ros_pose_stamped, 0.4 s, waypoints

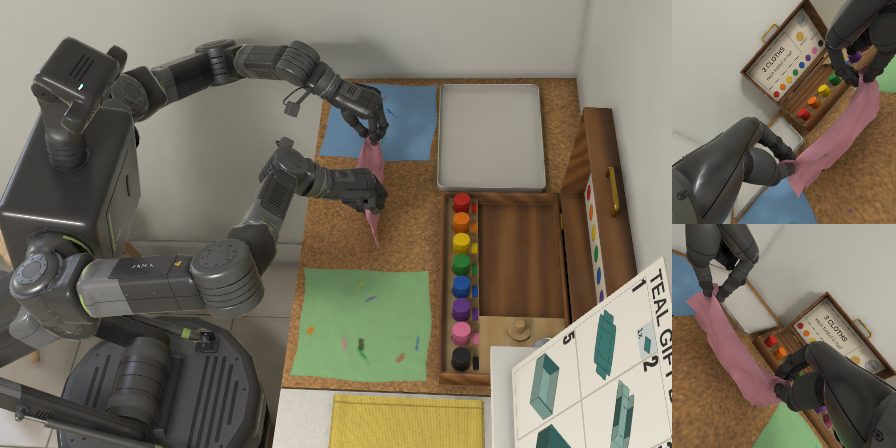R 562 104 121, 28 1 -96, 89 38 26, 0, tips 16 41 123, 24 56 125, 6 55 125, -10 43 56, -22 41 51. L 559 292 131, 28 1 -96, -92 28 -26, 0, tips 15 -36 126, 25 -49 125, 8 -51 127, -10 -43 56, -22 -42 51. Base. Camera 713 -1015 1433, -12 63 -77, 99 10 -8
right_pose: {position: {x: 0.5620, y: 0.1040, z: 0.1212}, orientation: {x: 0.550, y: 0.823, z: 0.081, w: 0.117}}
right_gripper: {position: 0.0000}
right_thumb: {thumb_x: 0.0163, thumb_y: 0.0413, thumb_z: 0.1232}
right_index: {index_x: 0.0240, index_y: 0.0556, index_z: 0.1250}
right_middle: {middle_x: 0.0062, middle_y: 0.0554, middle_z: 0.1246}
right_ring: {ring_x: -0.0097, ring_y: 0.0428, ring_z: 0.0558}
right_little: {little_x: -0.0218, little_y: 0.0415, little_z: 0.0506}
left_pose: {position: {x: 0.5593, y: 0.2916, z: 0.1311}, orientation: {x: -0.593, y: 0.793, z: -0.081, w: 0.115}}
left_gripper: {position: 0.0000}
left_thumb: {thumb_x: 0.0149, thumb_y: -0.0361, thumb_z: 0.1256}
left_index: {index_x: 0.0247, index_y: -0.0494, index_z: 0.1255}
left_middle: {middle_x: 0.0083, middle_y: -0.0505, middle_z: 0.1267}
left_ring: {ring_x: -0.0100, ring_y: -0.0433, ring_z: 0.0558}
left_little: {little_x: -0.0217, little_y: -0.0416, little_z: 0.0506}
base: {forward: 0.0000, left: 0.0000, turn_left: 0.000}

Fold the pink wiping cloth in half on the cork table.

right_pose: {position: {x: 0.5846, y: 0.1044, z: 0.1557}, orientation: {x: 0.547, y: 0.819, z: 0.095, w: 0.143}}
right_gripper: {position: 0.0003}
right_thumb: {thumb_x: 0.0160, thumb_y: 0.0475, thumb_z: 0.1206}
right_index: {index_x: 0.0230, index_y: 0.0514, index_z: 0.1239}
right_middle: {middle_x: 0.0058, middle_y: 0.0522, middle_z: 0.1233}
right_ring: {ring_x: -0.0099, ring_y: 0.0423, ring_z: 0.0561}
right_little: {little_x: -0.0215, little_y: 0.0415, little_z: 0.0505}
left_pose: {position: {x: 0.5825, y: 0.2916, z: 0.1657}, orientation: {x: -0.590, y: 0.789, z: -0.099, w: 0.139}}
left_thumb: {thumb_x: 0.0158, thumb_y: -0.0514, thumb_z: 0.1210}
left_index: {index_x: 0.0220, index_y: -0.0424, index_z: 0.1231}
left_middle: {middle_x: 0.0059, middle_y: -0.0423, middle_z: 0.1226}
left_ring: {ring_x: -0.0102, ring_y: -0.0430, ring_z: 0.0557}
left_little: {little_x: -0.0214, little_y: -0.0416, little_z: 0.0506}
